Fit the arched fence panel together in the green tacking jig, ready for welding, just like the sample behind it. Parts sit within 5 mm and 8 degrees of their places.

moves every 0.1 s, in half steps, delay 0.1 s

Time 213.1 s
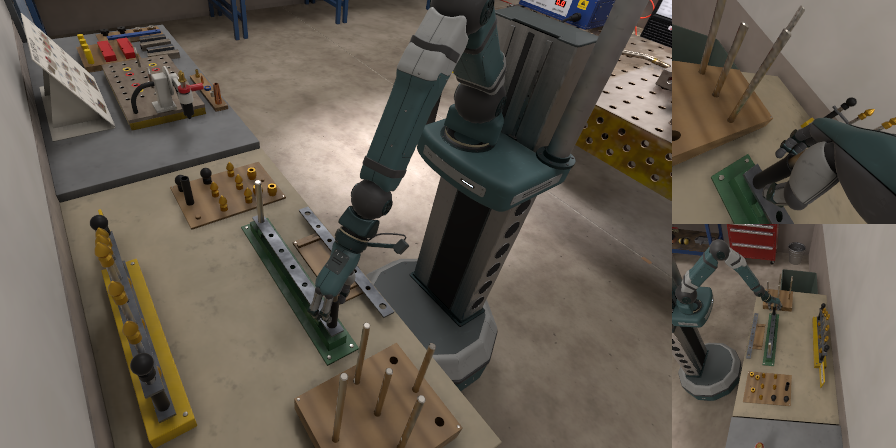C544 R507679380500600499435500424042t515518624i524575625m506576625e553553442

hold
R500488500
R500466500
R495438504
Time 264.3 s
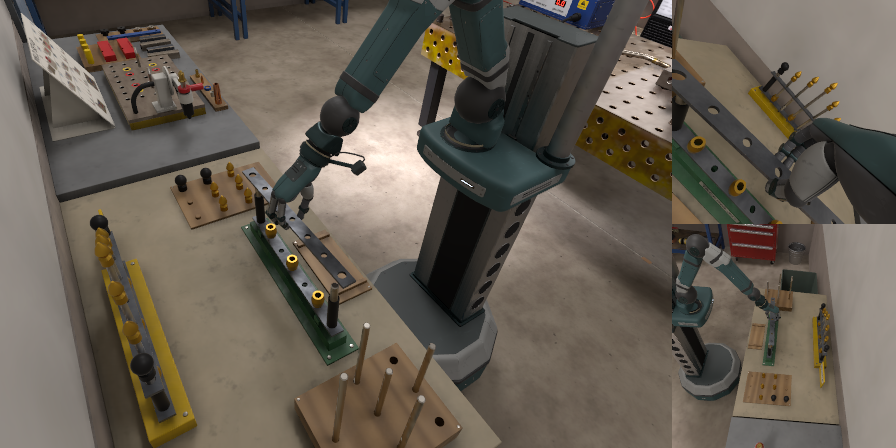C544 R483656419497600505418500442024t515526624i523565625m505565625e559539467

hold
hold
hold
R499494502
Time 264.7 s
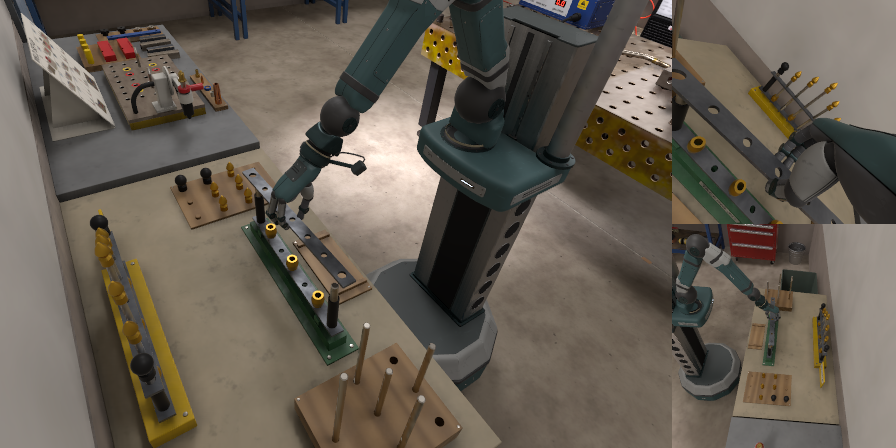C544 R483656419497600505418500442024t515526624i523565625m505565625e559539467

hold
hold
hold
R500500500498504499500
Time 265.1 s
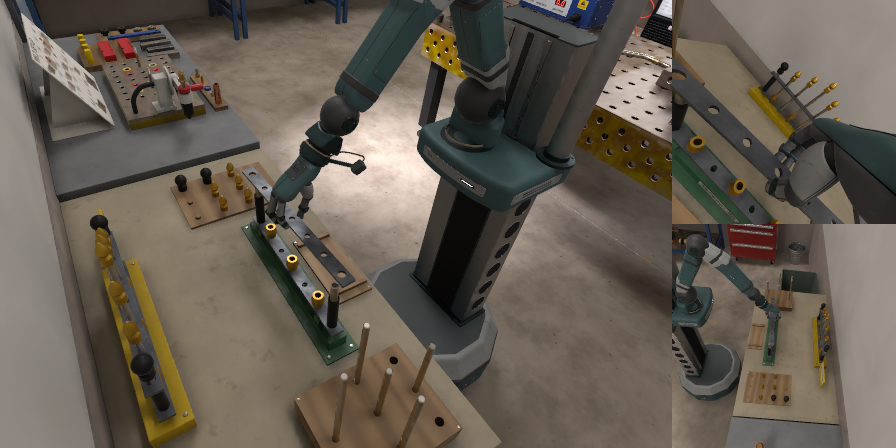C544 R483655419497600505418500442024t515526624i523565625m505565625e559539468

R500504500495508497500
R498506499495510497500
R498506499495508497500
R500510500496506498500
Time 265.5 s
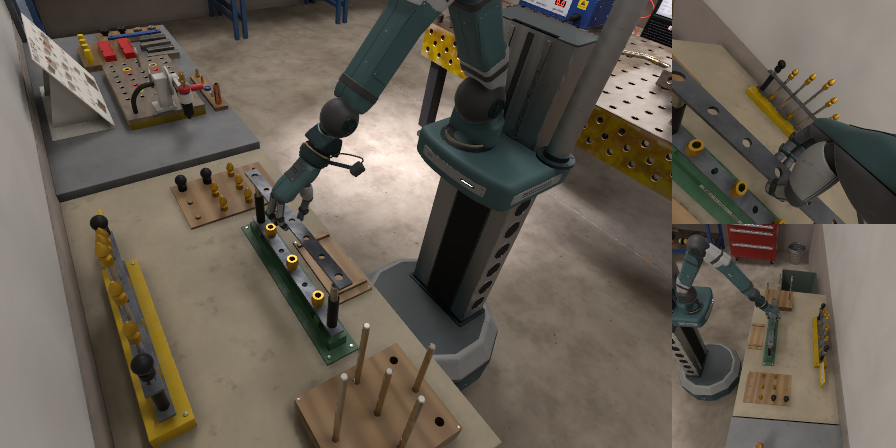C544 R483657418499600501415500447024t515526624i523565625m505565625e557540467

R502514501
R500516500
R500516500
R500516500
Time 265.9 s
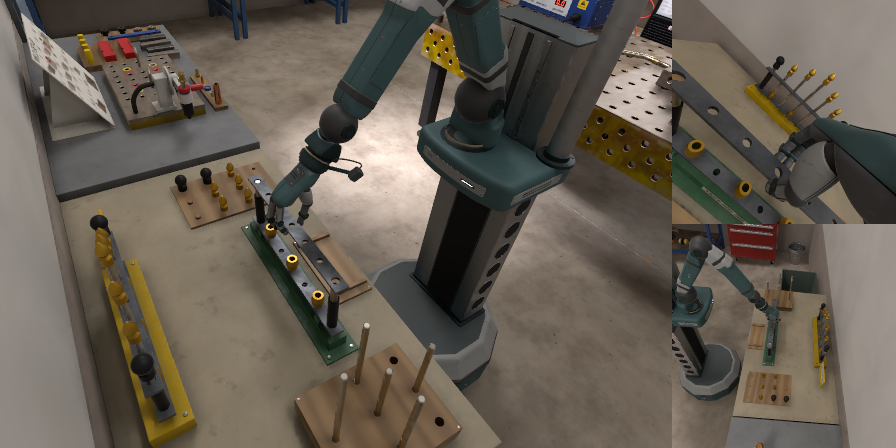C544 R483661418499600500414500448024t515526624i523565625m505565625e555541466

R502516501
R502516501
R500514500
R500508500
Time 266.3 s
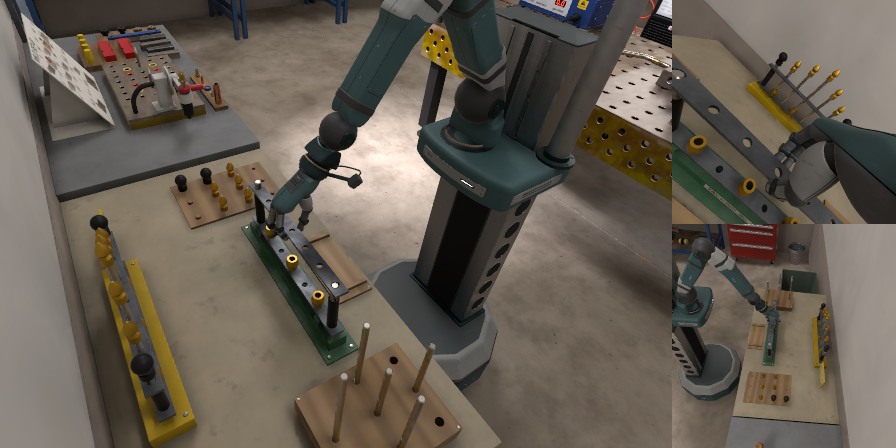C544 R483665418499600500415500448024t515526624i523565625m505565625e553543464

hold
hold
hold
R500502500
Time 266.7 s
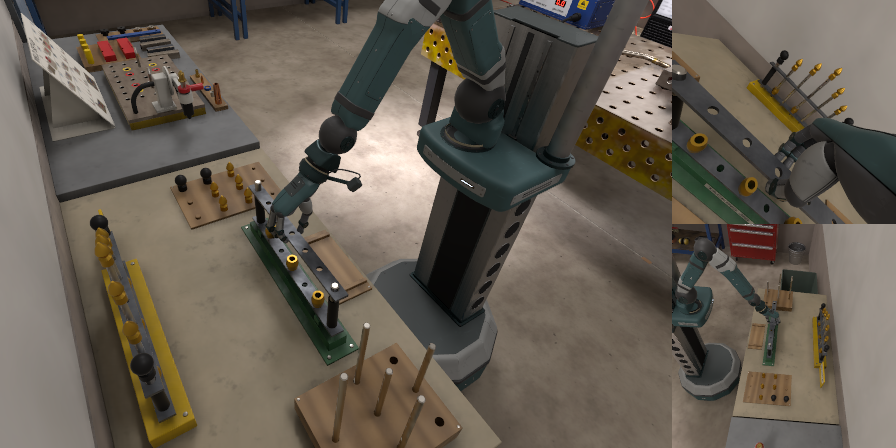C544 R483666418499600500415500448024t515526624i523565625m505565625e552543464

R500508500
R500512500
R500514500
R502512501
